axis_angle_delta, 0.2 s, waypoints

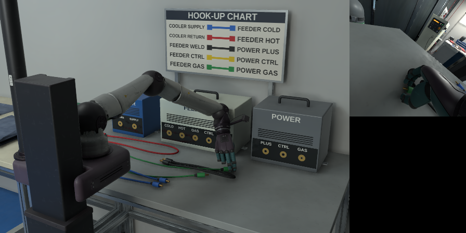R 575 -280 839, 2 -19 -98, -91 -42 6, 26, tips 15 26 125, 24 67 125, 6 67 125, -10 40 66, -21 39 59. Base. Camera -830 -843 1547, 82 48 -31, 50 -86 -2

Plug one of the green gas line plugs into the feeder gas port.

position: 0.2 0.2 0.0; rotation: 0.04 -0.14 0.99 0.6; gripper: 2.6; thumb: 0.0 0.0 0.0; index: 0.0 0.0 0.0; middle: 0.0 0.0 0.0; ring: 0.0 0.0 -0.1; little: 0.0 0.0 0.0
base: 0.0 0.0 0.0
